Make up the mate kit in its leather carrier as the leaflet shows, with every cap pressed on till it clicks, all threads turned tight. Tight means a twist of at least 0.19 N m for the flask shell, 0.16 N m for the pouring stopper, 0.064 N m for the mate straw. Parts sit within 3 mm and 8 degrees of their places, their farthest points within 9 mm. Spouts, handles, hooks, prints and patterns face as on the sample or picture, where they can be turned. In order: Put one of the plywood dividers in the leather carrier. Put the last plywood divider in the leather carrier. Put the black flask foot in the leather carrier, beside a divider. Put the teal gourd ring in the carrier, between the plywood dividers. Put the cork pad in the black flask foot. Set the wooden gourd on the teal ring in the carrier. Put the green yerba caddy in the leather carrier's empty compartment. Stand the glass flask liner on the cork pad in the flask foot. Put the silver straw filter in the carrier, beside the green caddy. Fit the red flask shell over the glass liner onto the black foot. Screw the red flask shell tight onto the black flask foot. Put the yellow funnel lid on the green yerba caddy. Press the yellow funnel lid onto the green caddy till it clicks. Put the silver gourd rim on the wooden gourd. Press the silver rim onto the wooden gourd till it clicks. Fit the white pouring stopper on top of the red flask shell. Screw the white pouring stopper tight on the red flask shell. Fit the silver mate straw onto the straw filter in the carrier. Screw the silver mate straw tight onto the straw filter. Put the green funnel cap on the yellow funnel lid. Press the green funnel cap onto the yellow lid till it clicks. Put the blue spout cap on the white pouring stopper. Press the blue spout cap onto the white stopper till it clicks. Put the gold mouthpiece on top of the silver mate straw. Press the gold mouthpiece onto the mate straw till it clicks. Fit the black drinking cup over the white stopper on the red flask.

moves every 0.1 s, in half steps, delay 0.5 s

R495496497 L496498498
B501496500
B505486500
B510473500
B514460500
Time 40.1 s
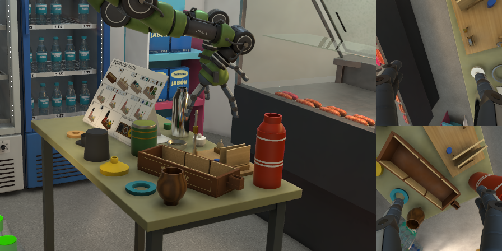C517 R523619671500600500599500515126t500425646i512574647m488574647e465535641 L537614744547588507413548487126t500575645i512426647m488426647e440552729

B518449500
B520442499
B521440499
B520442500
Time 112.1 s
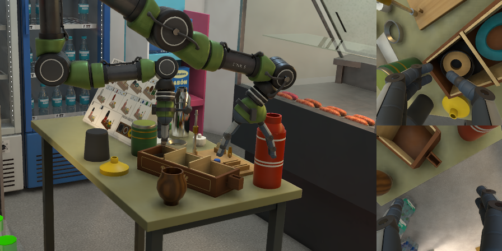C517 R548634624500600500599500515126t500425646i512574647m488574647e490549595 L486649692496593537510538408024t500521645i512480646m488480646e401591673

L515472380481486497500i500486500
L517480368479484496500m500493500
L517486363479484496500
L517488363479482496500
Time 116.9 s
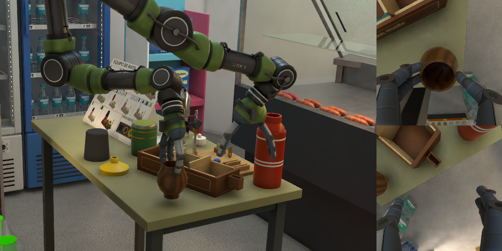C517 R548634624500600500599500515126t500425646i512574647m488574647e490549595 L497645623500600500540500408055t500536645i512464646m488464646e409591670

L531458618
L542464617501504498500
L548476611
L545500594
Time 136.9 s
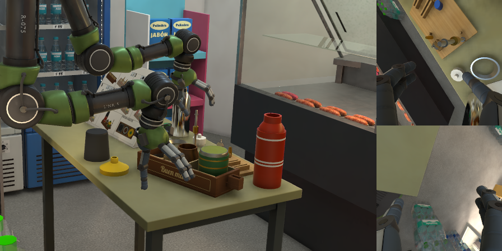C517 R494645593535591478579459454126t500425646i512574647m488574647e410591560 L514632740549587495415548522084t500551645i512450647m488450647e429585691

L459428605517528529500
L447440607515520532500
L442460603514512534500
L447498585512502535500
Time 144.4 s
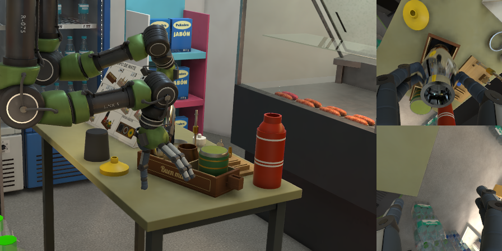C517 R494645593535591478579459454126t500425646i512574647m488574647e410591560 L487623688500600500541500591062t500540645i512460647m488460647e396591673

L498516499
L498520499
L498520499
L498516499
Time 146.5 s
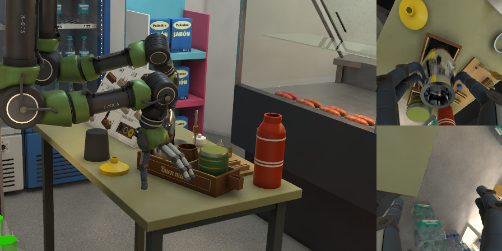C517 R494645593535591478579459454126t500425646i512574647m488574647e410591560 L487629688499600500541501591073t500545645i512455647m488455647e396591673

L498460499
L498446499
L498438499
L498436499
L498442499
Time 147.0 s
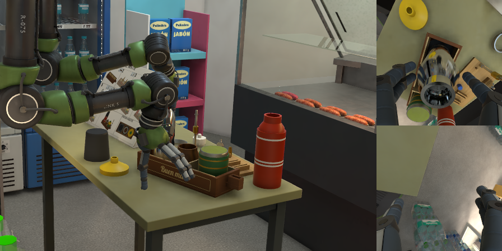C517 R493645593535591478579459454126t500425646i512574647m488574647e410591560 L487629688499600500541501591084t500551645i512450647m488450647e396591673

L498454499
L497470501
hold
hold
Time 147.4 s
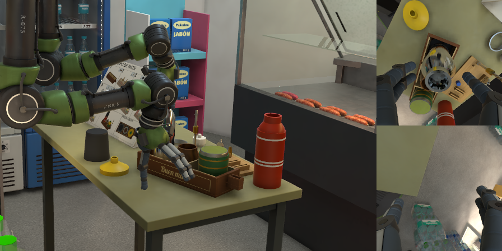C517 R493645593535591478579459454126t500425646i512574647m488574647e410591560 L487623688499600500541500591084t500551645i512450647m488450647e397591673

L498498499
hold
hold
hold
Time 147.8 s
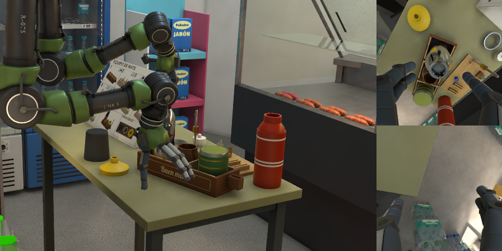C517 R494645593535591478579459454126t500425646i512574647m488574647e410591560 L487614688499600500541501591084t500551645i512450647m488450647e401591673

hold
L497500501
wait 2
L504482506500504500500t500491500i500508500m500507500
L513468513500506500500t500488500i500511500m500511500
L539466533499514502500t500488500i500511500m500511500
L564480552496518503500t500488500i500512500m500511500
L585508567496522503500t500488500i500512500m500512500
L596530572497524501500t500488500i500512500m500512500
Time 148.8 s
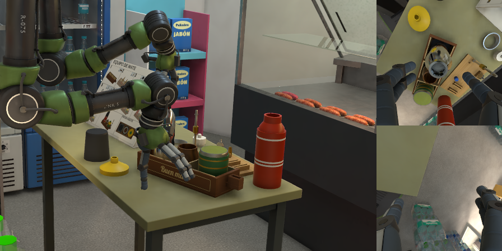C517 R493645593535591478579459454126t500425646i512574647m488574647e410591560 L487613688499600500541501591084t500551645i512450647m488450647e401591673

L597552570500526500500t500488500i500513500m500513500
L593564569500526500500t500489500i500512500m500513500
L589574564501526498500t500495499i500504499m500504499
L584578564502524496500t500497500i500503500m500504500
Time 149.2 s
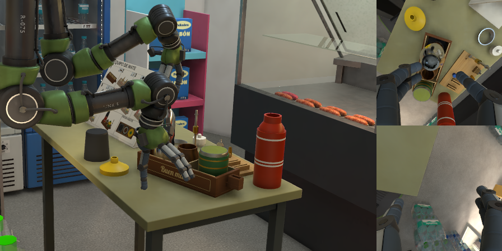C517 R493645593535591478579459454126t500425646i512574647m488574647e410591560 L491608691498600499545501589061t500539646i512461647m488461647e408591673

L581584562502526496500t500496499i500504499m500504499
L575588564502526496500t500490497i500509498m500509498
L570592566503526495500t500498499i500502499m500502499
L561594566503526495500t500502501i500499500m500499500
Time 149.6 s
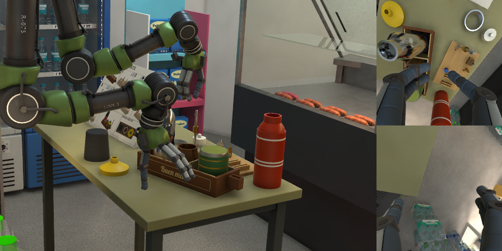C517 R494645593535591478579459454126t500425646i512574647m488574647e410591560 L509615705496600498559504581028t500523646i512478647m488477647e421589677

L548592560503524495500i500497501
L536584549503522495500
L520568532503516495500m500499501
L509550518501512494500
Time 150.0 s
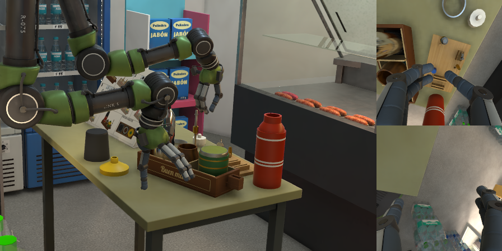C517 R493645593535591478579459454126t500425646i512574647m488574647e410591560 L523629716496600499571504571016t500516644i512483646m488483646e431586681

L502528505
L499512502501502498500
L499502497
hold
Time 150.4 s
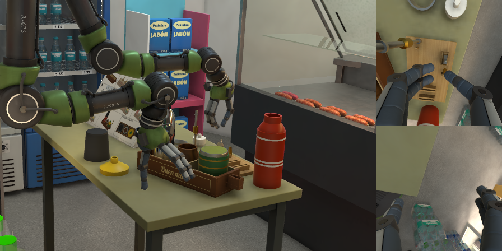C517 R494645593535591478579459454126t500425646i512574647m488574647e410591560 L533645727498600500580502560018t500518645i512483646m488483646e439582687

hold
hold
L497504496498496499500
L498514495498492499500
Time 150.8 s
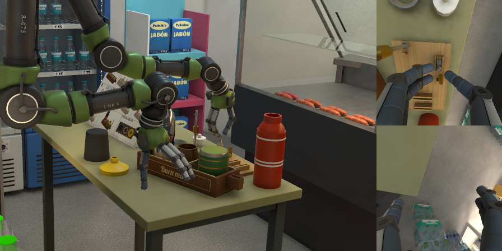C517 R493645593535591478579459454126t500425646i512574647m488574647e410591560 L535652730500600500583500556019t500518645i512482646m488482647e440581688

L498530495498492499500
L499542497500494500500
L498544499
L498538499
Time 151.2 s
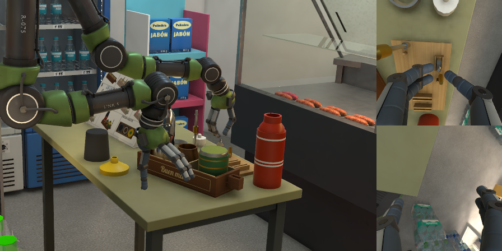C517 R494645593535591478579459454126t500425646i512574647m488574647e410591560 L535652729500600501583500556019t500518645i512482646m488482647e440581688

L496524498
hold
L498500499
hold
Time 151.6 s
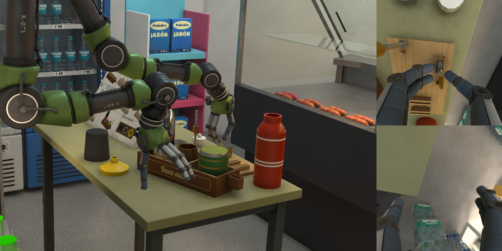C517 R493645593535591478579459454126t500425646i512574647m488574647e410591560 L535657729500600500581500559019t500518645i512482646m488482647e441581688

hold
L500500500t500496500i500504500m500505500
hold
Lt500496500i500504500m500506500
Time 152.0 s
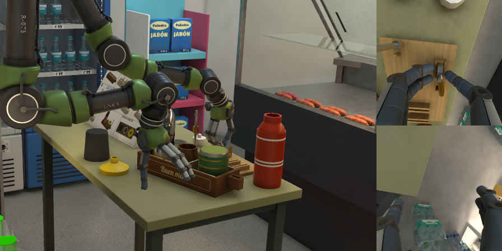C517 R493645593535591478579459454126t500425646i512574647m488574647e410591560 L535661729500600500580500559019t500518645i512482646m488482647e443580689

Lt500496500i500504500m500506499
Lt500496500i500504500m500506499
Lt500496500i500504500m500505500
Lt500499500i500501500m500501500
Lt500496498i500502499m500503499
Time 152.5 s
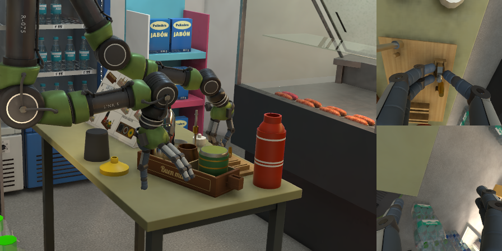C517 R493645593535591478579459454126t500425646i512574647m488574647e410591560 L535662729500600500580500559013t500515645i512485646m488485647e443580689

Lt500493496i500505497m500505497
Lt500491496i500506497m500507497
Lt500492497
L498496499i500506498m500507497
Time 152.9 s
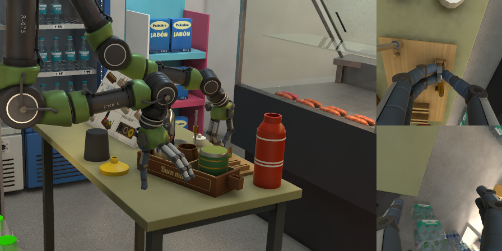C517 R493645593535591478579459454126t500425646i512574647m488574647e410591560 L535662729500600500580500559007t500513646i512488647m488490647e443580689

L498480499
L499462497
L501444489500498500500
L504434475500496500500
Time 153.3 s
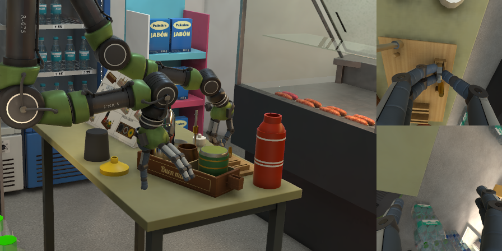C517 R494645593535591478579459454126t500425646i512574647m488574647e410591560 L535662729500600500580500559005t500511645i512489646m488490647e443580689

L509436442500494500500
L516442410498490499500
L520454383498490499500
L522462370498488499500
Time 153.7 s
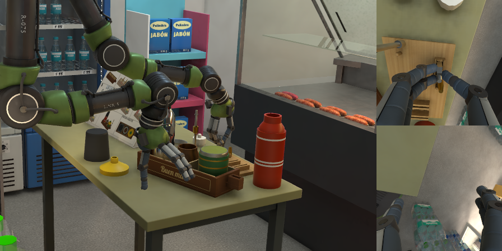C517 R494645593535591478579459454126t500425646i512574647m488574647e410591560 L535658729500600500580500559005t500511645i512489646m488490646e442580689

L524468367500490500500
L522470366500490500500
L519472367500490500500
L518472366498490499500
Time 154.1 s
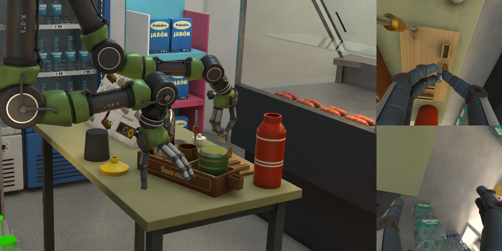C517 R493645593535591478579459454126t500425646i512574647m488574647e410591560 L537648719500600500578500563005t500511645i512489646m488490646e440582685

L515474367498490499500
L511476365498490499500
L507480365500490500500
L505484364500490500500
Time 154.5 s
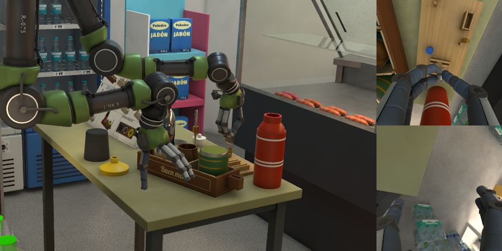C517 R494645593535591478579459454126t500425646i512574647m488574647e410591560 L541643696501600500574500567005t500511645i512489646m488490646e441582677

L498494365499490502500
L494506368499492502500
L490530390499492502500
L490548417499494502500
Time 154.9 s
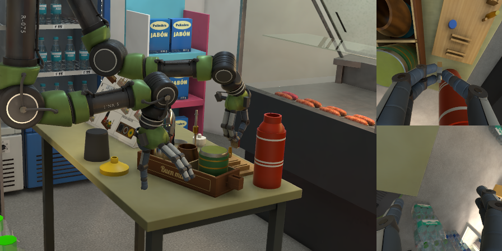C517 R494645593535591478579459454126t500425646i512574647m488574647e410591560 L544639673501600500570499572005t500511645i512489646m488490646e444581670

L490554453
L494544477500498500500
L496528494
hold
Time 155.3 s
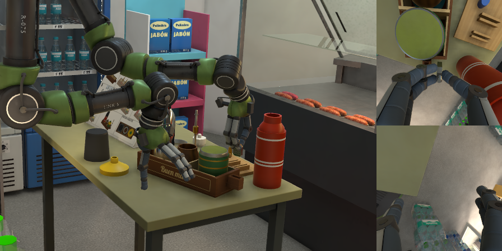C517 R494645593535591478579459454126t500425646i512574647m488574647e410591560 L544638650501600500565500576005t500511645i512489646m488490646e448578661

hold
hold
L499500502497502501500
L499504502497504501500
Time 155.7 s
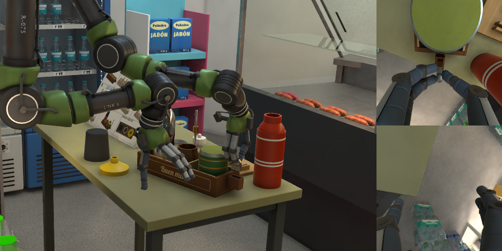C517 R494645593535591478579459454126t500425646i512574647m488574647e410591560 L543647641500600500564500577005t500511645i512489646m488490646e451575656

L499508502497506501500
L499512502
L499516502
L497518501
L497520501
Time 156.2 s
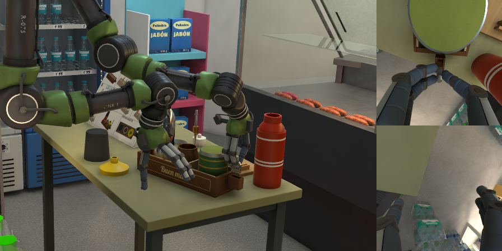C517 R493645593535591478579459454126t500425646i512574647m488574647e410591560 L543648641500600499564500577005t500511645i512489646m488490646e451575656

L497524501
L497522501
L497518501
L497510501
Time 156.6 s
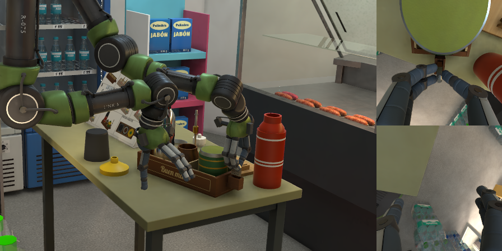C517 R494645593535591478579459454126t500425646i512574647m488574647e410591560 L543650641500600499566501575005t500511645i512489646m488490646e451575656

hold
hold
hold
hold
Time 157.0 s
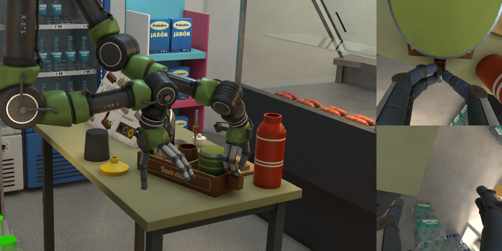C517 R494645593535591478579459454126t500425646i512574647m488574647e410591560 L543654642500600499566501575005t500511645i512489646m488490646e453574656

Lt500495498i500504499m500506498
Lt500498499i500501499m500502499
Lt500501500i500499500m500499500
Lt500502500i500498500m500498500
Lt500503500i500497500m500497500
Lt500503500i500497500m500496500
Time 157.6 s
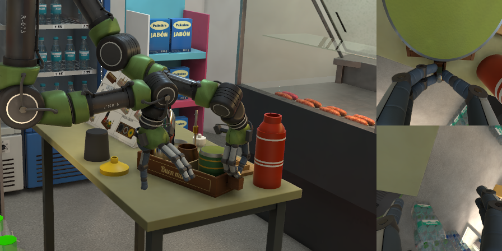C517 R494645593535591478579459454126t500425646i512574647m488574647e410591560 L543655642500600499566501575005t500511645i512489646m488490646e453574656

Li500498500m500496500
Lt500502500
L497496501i500499500
L497486501t500501500m500499500
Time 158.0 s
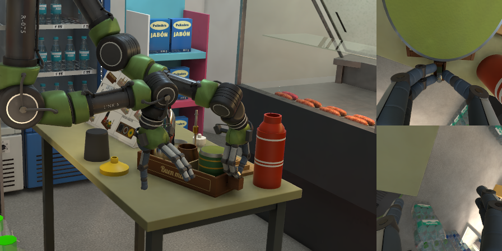C517 R494645593535591478579459454126t500425646i512574647m488574647e410591560 L543655642500600499566501575009t500513645i512487646m488488647e453574656

L497474501
L499458502t500501500
L499452502
L499454502
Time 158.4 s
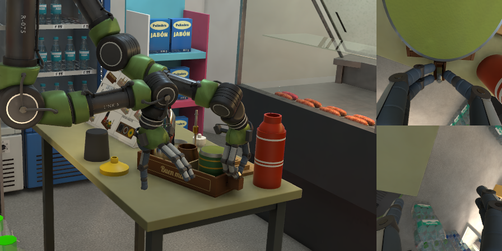C517 R494645593535591478579459454126t500425646i512574647m488574647e410591560 L543655642500600499566501575015t500516645i512484646m488484647e453574656

L498466499
L498480499
hold
hold
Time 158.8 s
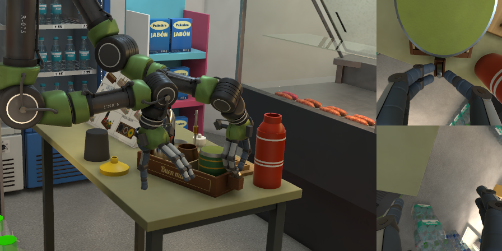C517 R494645593535591478579459454126t500425646i512574647m488574647e410591560 L543651642500600499566501575016t500517645i512484646m488484647e452575656

hold
L497490501500502500500t500504500i500495500m500495500
L500482500500504500500t500513500i500487500m500487500
L503468499499506502500t500520500i500479500m500479500
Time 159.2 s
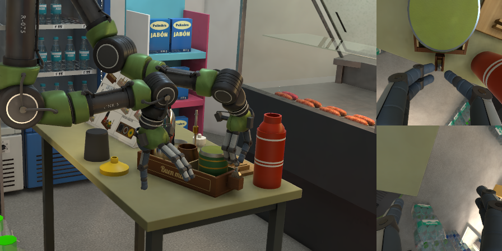C517 R493645593535591478579459454126t500425646i512574647m488574647e410591560 L543646642500600499566501575017t500518645i512484646m488484647e451576656

L507460499499508502500t500525500i500475500m500475500
L513446497499512502500t500526500i500473500m500473500
L517440497498514504500t500524500i500476500m500476500
L523432498498518504500
L529430501498518504500m500492499
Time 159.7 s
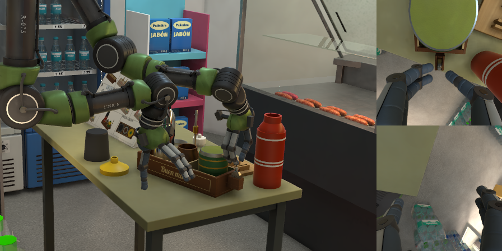C517 R494645593535591478579459454126t500425646i512574647m488574647e410591560 L543644641500600499566501575027t500522645i512479646m488479647e450576656

L531428504499520502500
L530430511499520502500
L534430517499520502500
L532434525499520502500
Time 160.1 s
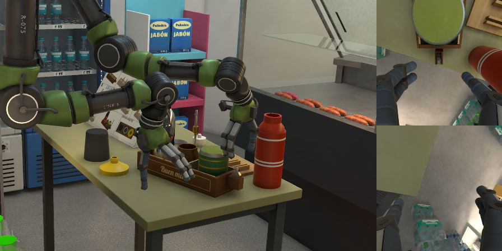C517 R494645593535591478579459454126t500425646i512574647m488574647e410591560 L545637641498600498571503571089t500553646i512448647m488448647e451575657

L536436531499518502500
L534444539496518503500
L535448546496516503500
L534456553497514501500
